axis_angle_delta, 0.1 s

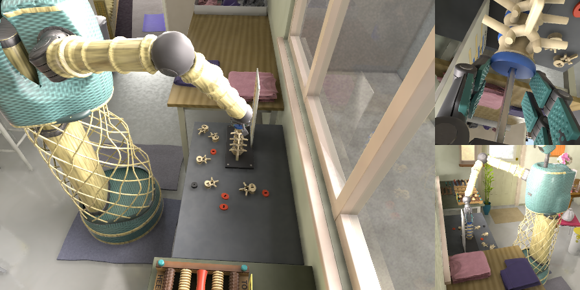R 771 -214 246, 16 63 -76, -97 24 0, 51. Base. Camera 462 -1223 1171, 13 68 -72, 98 -19 0

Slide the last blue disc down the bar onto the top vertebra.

position: 0.0 0.0 -0.1; rotation: -0.95 0.27 -0.17 0.1; gripper: 6.6
base: 0.0 0.0 0.0
